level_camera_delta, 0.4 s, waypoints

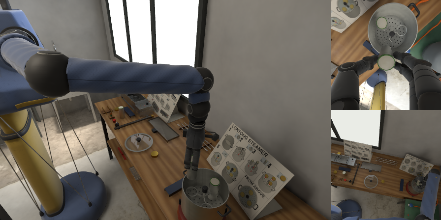R 110 591 568, -1 100 1, -30 1 -95, 36, tips 0 -31 177, 15 27 178, -15 28 178. Base. Camera 916, -1 51 86, 100 1 0

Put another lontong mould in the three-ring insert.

R508562488499500499485t500509498i500492498m500492498
